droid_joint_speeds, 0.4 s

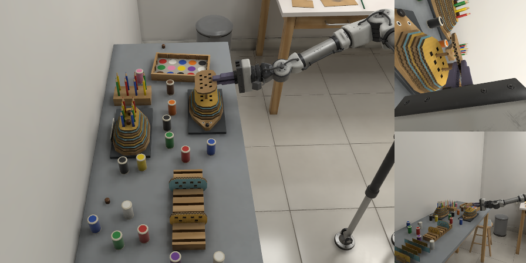R joints 97 85 -113 111 -39 -20 -150, 779 -298 133, 99 -2 -17, 17 0 99, 6. Torso joints 661. Base. Camera 889 808 1032, -3 -69 -72, -100 4 0

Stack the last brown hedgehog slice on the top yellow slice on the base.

[0.02, -0.16, -0.03, -0.07, -0.15, 0.05, 0.00, 0.94, 0.000, 0.000, 0.000, 0.000]
